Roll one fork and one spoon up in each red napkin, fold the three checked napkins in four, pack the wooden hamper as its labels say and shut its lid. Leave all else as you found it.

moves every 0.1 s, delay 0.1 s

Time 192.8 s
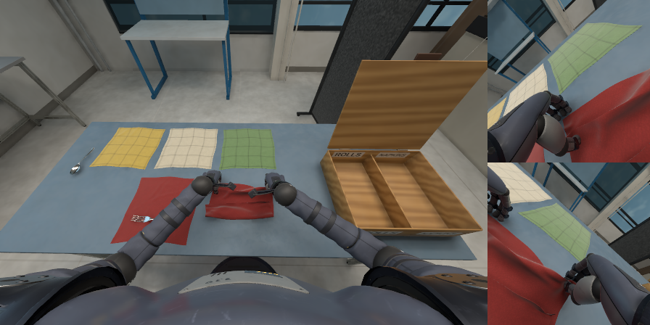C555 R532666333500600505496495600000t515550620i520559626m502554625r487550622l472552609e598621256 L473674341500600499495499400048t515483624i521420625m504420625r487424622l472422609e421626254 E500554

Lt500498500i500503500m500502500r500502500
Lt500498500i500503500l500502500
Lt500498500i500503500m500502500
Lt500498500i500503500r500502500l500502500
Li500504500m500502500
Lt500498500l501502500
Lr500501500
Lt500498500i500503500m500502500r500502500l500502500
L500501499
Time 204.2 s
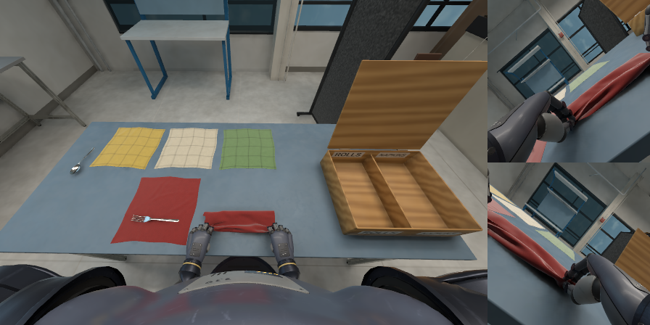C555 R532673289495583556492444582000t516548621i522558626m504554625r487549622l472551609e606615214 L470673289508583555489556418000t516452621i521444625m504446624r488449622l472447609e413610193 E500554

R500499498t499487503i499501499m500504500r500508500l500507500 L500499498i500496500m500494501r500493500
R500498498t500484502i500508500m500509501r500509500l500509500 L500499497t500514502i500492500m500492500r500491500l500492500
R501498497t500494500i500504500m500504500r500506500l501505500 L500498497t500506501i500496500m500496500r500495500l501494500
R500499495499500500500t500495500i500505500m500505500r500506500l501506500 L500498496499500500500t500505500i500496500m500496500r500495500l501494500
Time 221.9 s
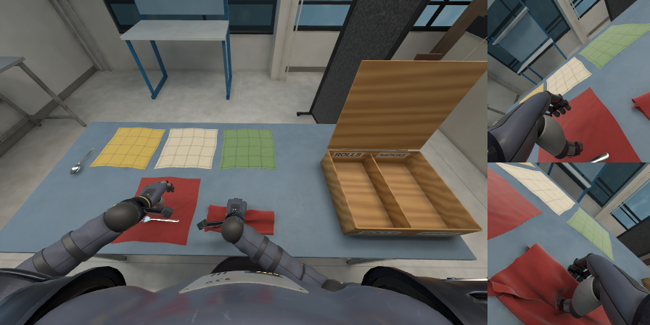C555 R493674308500600502502498600043t515518624i521575625m504576625r488576622l472578610e560632238 L431650314500599510498510401063t515492624i521414625m504414625r488414622l473413610e377591225 E500554

hold
hold
hold
hold
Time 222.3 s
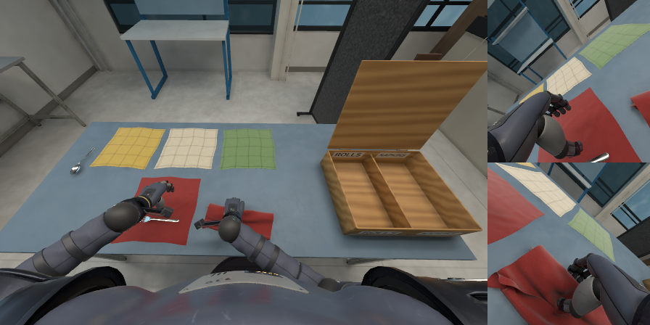C555 R491674308500600502502498600043t515518624i521575625m504576625r488576622l472578610e559632239 L431650314500599510498510401063t515492624i521414625m504414625r488414622l473413610e377591225 E500554

hold
hold
hold
Rt500499500
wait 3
Rt500502500i500499500r500494500l500495500
Rt501506500i500497500m500499500
Rt500501500i500499500m501500500
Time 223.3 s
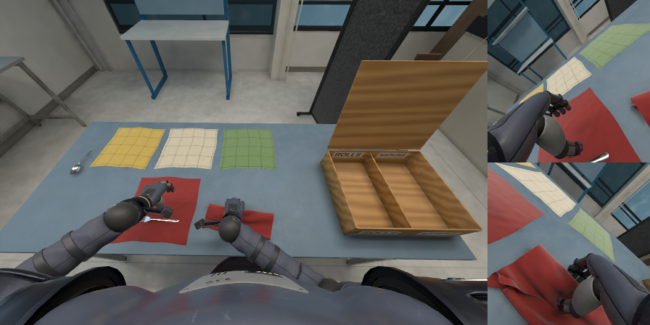C555 R491674308500600502502498600042t515519624i521575625m504576625r488573622l472575610e559632239 L431650314500599510498510401063t515492624i521414625m504414625r488414622l473413610e377591225 E500554

Rt500506499i500497500m500498500r500498500l500498500
Rt500501500i500498500m500498500r500502500l500502500
Rt500503500m500499500r500499500l500498500
Rt501508499i500496499m500498500r500497500l500497500
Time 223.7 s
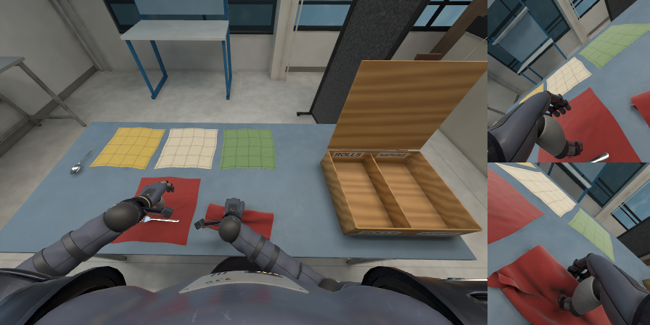C555 R491674308500600502502498600035t515523624i521572625m504574625r488571622l472573610e559632239 L431650314500599510498510401063t515492624i521414625m504414625r488414622l473413610e377591225 E500554

Rt501511498i500494499m500497499
Rt501512497i500493499m500496499r500497500l500497500
Rt500509498i500494499m500496499r500497500
Rm500496500l500497500
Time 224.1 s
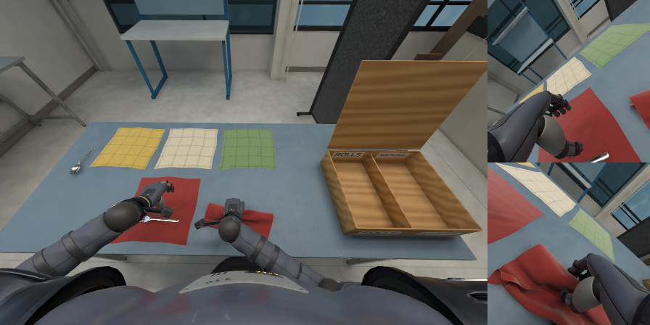C555 R491674308500600502502498600019t516534622i521566624m504571624r488567622l472569610e559632239 L431650314500599510498510401063t515492624i521414625m504414625r488414622l473413610e377591225 E500554

Rt500505499i500496499m500497500r500498500
Rt501505499i500495499m500497500r500497500l500497500
hold
Rt501505499m500498500r500498500l500498500
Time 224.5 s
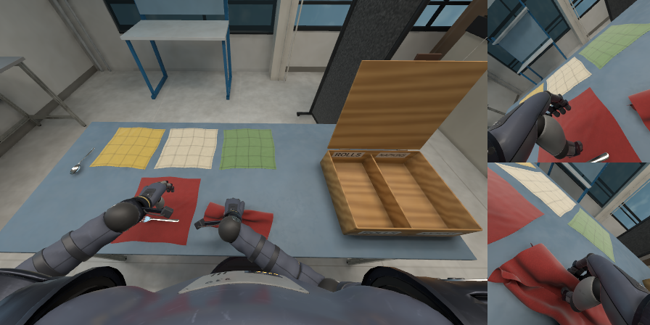C555 R491674308500600502502498600013t516537622i521563624m504566624r488564622l472566610e559632239 L431650314500599510498510401063t515492624i521414625m504414625r488414622l473413610e377591225 E500554

Rt500505499i499495500m500498500r500498500l500498500
hold
Rt500505499i500495499m500498500r500498500l500498500
Rt500506499i500494499m500497500r500498500l500497500
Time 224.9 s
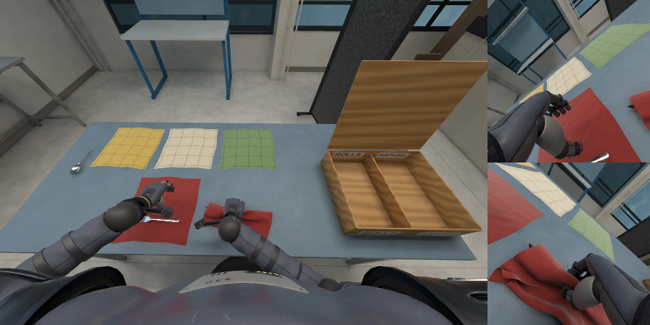C555 R491674308500600502502498600009t516539622i521562625m504564624r488562622l472564610e559632239 L431650314500599510498510401063t515492624i521414625m504414625r488414622l473413610e377591225 E500554

Ri500494498r500498500
Rt501507498i500493498m500498500r500497500l501498500
Rt501508497m500498500l501498500
Ri500493498r500497499
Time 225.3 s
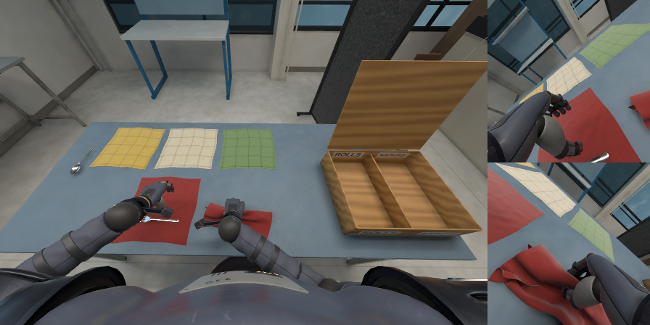C555 R491674308500600502502498600007t516539623i521561625m504562624r488560622l472561610e559632239 L431650314500599510498510401063t515492624i521414625m504414625r488414622l473413610e377591225 E500554

hold
hold
hold
Rl500499500
R500498501
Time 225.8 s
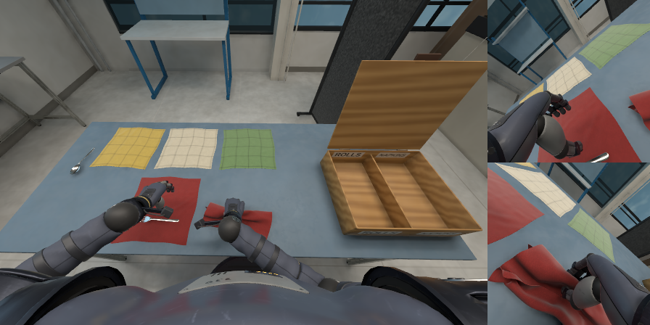C555 R491674308500600502502498600007t516539622i521561625m504561624r488559622l473559610e559632239 L431650314500599510498510401063t515492624i521414625m504414625r488414622l473413610e377591225 E500554

R500495501m500498499
R500491502t500506498m500499499
R500489502i499495499m500499500r500499500
R500488501
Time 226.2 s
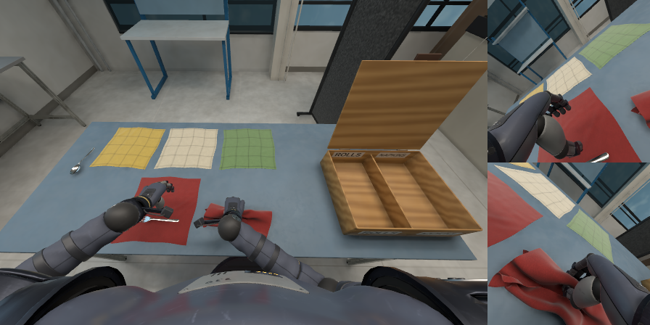C555 R491671309500600502502498600001t516542621i521557624m504560624r488557621l473559610e559632239 L431650314500599510498510401063t515492624i521414625m504414625r488414622l473413610e377591225 E500554

R500488501t500503499
R500490501t501505499i500496499m500499500r500499500l500499500
R500492501r500499500
R500495501t501506498i500495498r500498500
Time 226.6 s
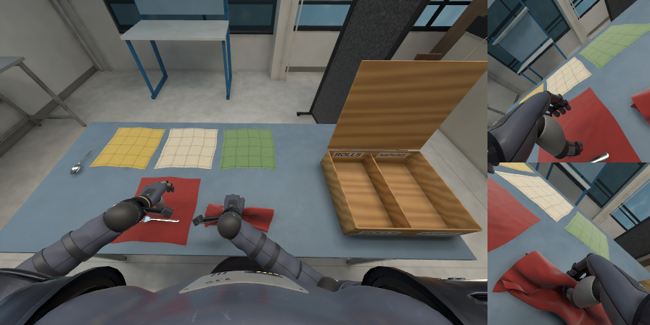C555 R491667309500600502502498600001t516543622i521557624m504559624r488557622l473558610e558632239 L431650314500599510498510401063t515492624i521414625m504414625r488414622l473413610e377591225 E500554

Rt501506498i500494498m500498500l500499500
hold
hold
Rt500506498r500499500l500499500
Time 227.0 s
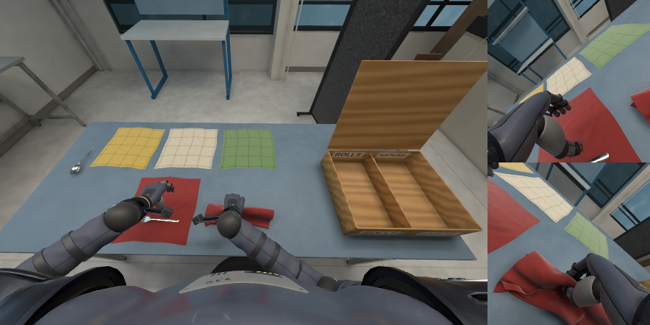C555 R491666309500600502502498600000t516543622i521557625m504558624r488555622l473557610e558632240 L431650314500599510498510401063t515492624i521414625m504414625r488414622l473413610e377591225 E500554

hold
hold
Ri499493498
R500499499
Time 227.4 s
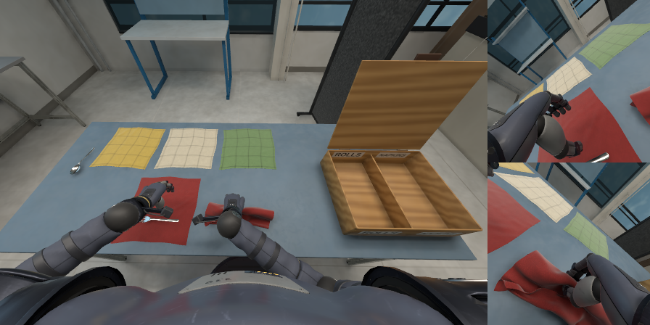C555 R491666309500600502502498600000t516543622i521557625m504557624r488554622l473556610e558632240 L431650314500599510498510401063t515492624i521414625m504414625r488414622l473413610e377591225 E500554

Rt501507498r500499500
Rm500499500l500499500
R500500500
Rt501508497m500498499r500499500
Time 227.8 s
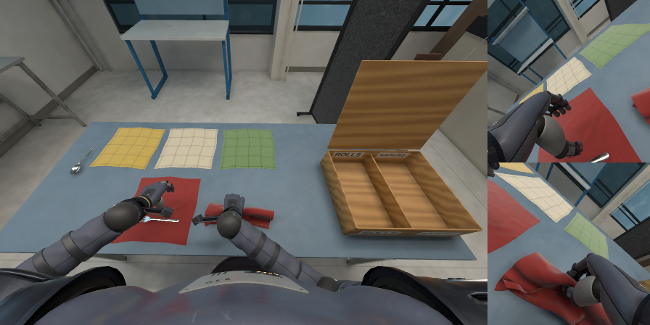C555 R491666309500600502502498600000t515543622i521557625m504557624r488554622l473556610e558632239 L431650314500599510498510401063t515492624i521414625m504414625r488414622l473413610e377591225 E500554

Ri500492497l500499499
hold
hold
hold
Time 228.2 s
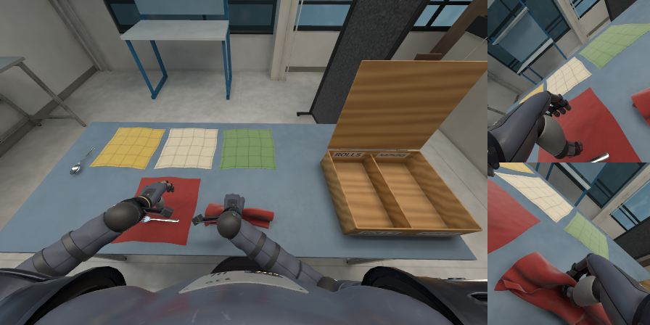C555 R491666309500600502502498600000t516543622i521557625m504557624r488553622l473555609e558632239 L431650314500599510498510401063t515492624i521414625m504414625r488414622l473413610e377591225 E500554

Ri499492498
hold
R500497501500499501500t501512495i499490496m500498499
R501494502500498503500t502514494i499489496m500497499r500499500
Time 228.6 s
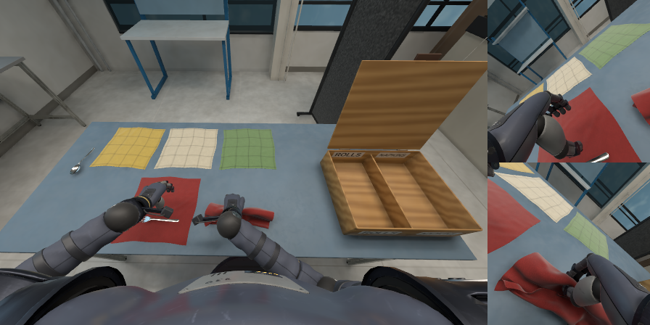C555 R491666309500600502502498600000t515543622i521557626m504556624r488553622l473555609e558632239 L431650314500599510498510401063t515492624i521414625m504414625r488414622l473413610e377591225 E500554

R502492503500497505500
R503490504500496506500
R503489505500496507500l500499500
R503488505501496507500
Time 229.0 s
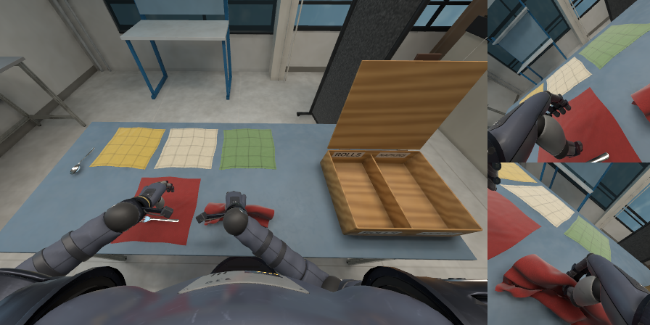C555 R491663310494600502498498600000t515544622i521557625m504556624r488552622l473555609e561632240 L431650314500599510498510401063t515492624i521414625m504414625r488414622l473413610e377591225 E500554

R502489504501496507500
R502490503500497506500
R501493502500498504500
hold
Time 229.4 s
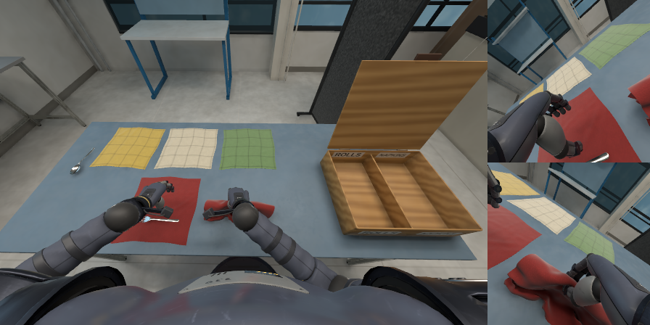C555 R492659312484599502493497600000t515544622i521557625m504556624r488552622l473554609e565632240 L431650314500599510498510401063t515492624i521414625m504414625r488414622l473413610e377591225 E500554

hold
hold
hold
hold
R501496502500500501500e503500505
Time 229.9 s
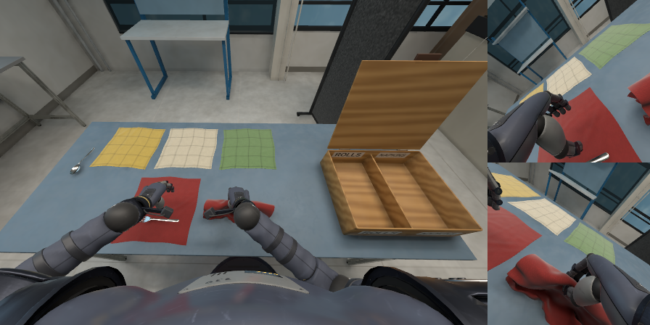C555 R492658312483598502492497600000t515544622i521557625m504556624r488552622l473554609e566632241 L431650314500599510498510401063t515492624i521414625m504414625r488414622l473413610e377591225 E500554

R501492504500500502500
R501489506500500503500
R502488507500500503500
R502487507500500503500e508498512
